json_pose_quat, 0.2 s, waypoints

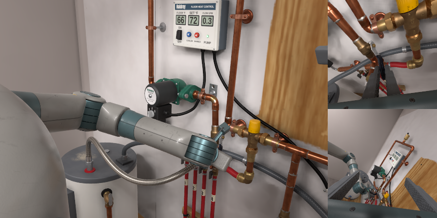R 559 -120 1455, 26 96 -12, 91 -20 37, 128. L 784 287 1020, 77 40 -49, 28 -91 -30, 15. Camera 66 -263 1484, 63 71 -32, 75 -66 1
{"right": {"position": [0.559, -0.120, 1.455], "rotation": [0.294, -0.498, -0.560, -0.593], "gripper": 0.128}, "left": {"position": [0.784, 0.287, 1.020], "rotation": [0.206, -0.861, -0.055, -0.462], "gripper": 0.015}}

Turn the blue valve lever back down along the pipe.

{"right": {"position": [0.560, -0.120, 1.454]}, "left": {"position": [0.806, 0.286, 1.006], "rotation": [0.199, -0.785, -0.087, -0.581], "gripper": 0.009}}
